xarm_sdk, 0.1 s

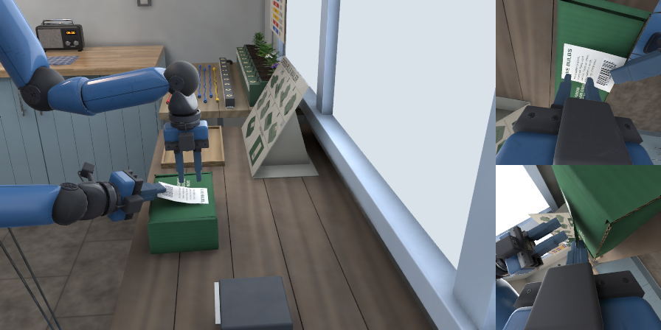R 457 61 964, 70 67 -26, -35 0 -94, 0. L 530 88 984, 2 0 -100, -100 0 -2, 28. Base. Camera 547 -899 1447, 11 91 -41, 99 -12 -1
right.set_servo_cartesian([457.0, 61.3, 963.9, -105.4, 13.4, -50.0])
right.set_gripper_position(2)
left.set_servo_cartesian([529.8, 88.1, 983.8, -178.8, -0.1, -90.1])
left.set_gripper_position(254)
base.move(0.0, 0.0, 0.0)

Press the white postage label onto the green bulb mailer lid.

right.set_servo_cartesian([458.5, 61.5, 962.4, -109.9, 17.0, -51.2])
right.set_gripper_position(0)
left.set_servo_cartesian([530.0, 75.9, 981.5, -178.7, -0.2, -90.1])
base.move(-0.1, 0.1, 0.0)
